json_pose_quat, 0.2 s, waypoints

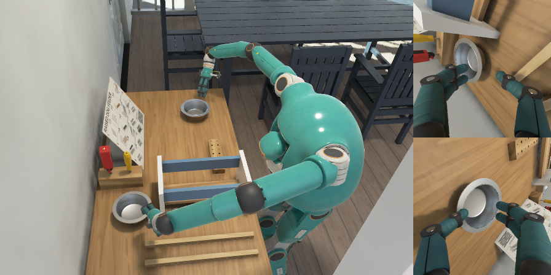R 348 -626 114, 24 58 -78, 34 70 63, 49, tips 0 -34 145, 12 33 146, -12 33 146. L 643 168 117, 27 -60 -75, -35 66 -66, 50, tips 0 34 146, 12 -32 146, -12 -33 147. Base. Camera 566 958 1283, -11 -72 -68, -99 12 4
{"right": {"position": [0.348, -0.626, 0.114], "rotation": [0.058, 0.205, 0.921, 0.327], "gripper": 0.049, "thumb": [0.000, -0.034, 0.145], "index": [0.012, 0.033, 0.146], "middle": [-0.012, 0.033, 0.146]}, "left": {"position": [0.643, 0.168, 0.117], "rotation": [0.065, -0.219, 0.909, -0.347], "gripper": 0.050, "thumb": [0.000, 0.034, 0.146], "index": [0.012, -0.032, 0.146], "middle": [-0.012, -0.033, 0.147]}, "base": [0.000, 0.000, 0.000]}

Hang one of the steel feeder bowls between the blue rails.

{"right": {"position": [0.343, -0.660, 0.106], "rotation": [0.064, 0.222, 0.928, 0.292]}, "left": {"position": [0.659, 0.154, 0.111], "rotation": [0.075, -0.239, 0.919, -0.305], "thumb": [0.000, 0.034, 0.145], "index": [0.012, -0.033, 0.146], "middle": [-0.012, -0.033, 0.146]}, "base": [0.001, 0.000, 0.000]}
